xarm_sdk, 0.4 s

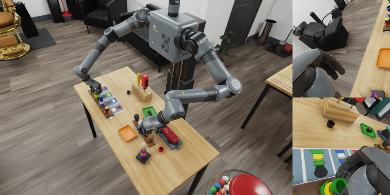R 510 -296 85, 8 -7 -99, -70 70 -10, 29, tips 17 21 124, 25 66 125, 6 67 125, -13 40 67. L 469 370 288, 0 0 -100, -76 65 0, 58, tips 17 -10 124, 27 -84 125, 6 -85 125, -13 -40 66. Base. Camera 813 811 1064, -42 -59 -69, -82 57 1
right.set_servo_cartesian([510.0, -296.4, 84.8, -174.1, 0.3, -134.8])
right.set_gripper_position(255)
right.move_thumb(16.9, 21.2, 123.7)
right.move_index(25.3, 66.3, 124.8)
right.move_middle(5.6, 66.5, 125.1)
right.move_ring(-13.1, 40.3, 66.5)
left.set_servo_cartesian([469.3, 370.4, 287.8, -179.9, -0.1, -130.2])
left.set_gripper_position(515)
left.move_thumb(16.6, -9.5, 124.0)
left.move_index(26.9, -83.7, 124.8)
left.move_middle(5.6, -84.6, 124.8)
left.move_ring(-13.1, -39.9, 66.2)
base.move(0.0, 0.0, 0.0)

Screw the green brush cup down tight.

right.set_servo_cartesian([510.2, -295.6, 81.8, -174.2, 0.2, -156.3])
right.set_gripper_position(75)
right.move_thumb(23.0, 72.4, 98.1)
right.move_index(23.3, 41.2, 113.6)
right.move_middle(5.6, 42.6, 112.0)
right.move_ring(-13.1, 40.3, 62.4)
left.set_servo_cartesian([469.3, 370.1, 288.0, -179.9, -0.1, -130.2])
left.move_thumb(16.6, -9.6, 124.0)
left.move_index(26.9, -83.9, 124.8)
left.move_middle(5.6, -85.1, 124.9)
left.move_ring(-13.3, -40.2, 65.7)
